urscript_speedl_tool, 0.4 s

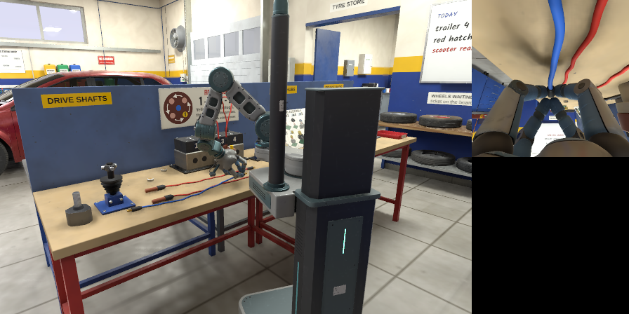R 19 442 1372, 58 68 44, -4 -51 86, 8, tips 0 -18 156, 21 0 156, 0 9 151, -10 0 152. Base. Camera 500, 0 26 97, 100 1 0

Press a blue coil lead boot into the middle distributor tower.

speedl(in_tool([-0.017, 0.014, -0.021, 0.00, 0.01, 0.00]), a=5)
rq_move(255)
set_thumb([0.000, 0.000, 0.000])
set_index([0.000, 0.000, 0.000])
set_middle([0.000, 0.000, 0.000])
set_ring([0.000, 0.000, 0.000])
set_base([0.000, 0.000, 0.000])
